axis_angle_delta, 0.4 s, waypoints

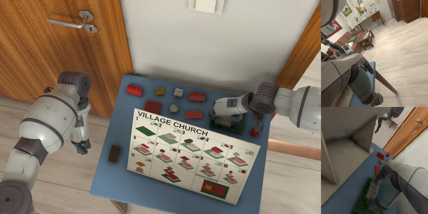R 675 -209 34, -1 -2 -100, 52 85 -2, 37, tips 21 18 153, 21 94 154, 9 55 79. L 735 319 85, 0 0 -100, 99 -15 0, 50, tips 22 -10 154, 21 -106 155, 8 -54 93. Base. Camera 227 138 1449, 37 -8 -93, -28 -96 -2

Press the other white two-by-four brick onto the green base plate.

right position: 1.2 0.7 0.0; rotation: 0.02 0.00 1.00 9.9; gripper: 2.2; thumb: 0.3 3.9 -0.9; index: 0.6 -3.5 -0.9; middle: 0.0 0.0 0.0
left position: 0.1 0.0 0.0; thumb: 0.0 0.0 0.0; index: 0.0 0.0 0.0; middle: 0.0 0.0 0.0
base: 0.0 0.0 0.0
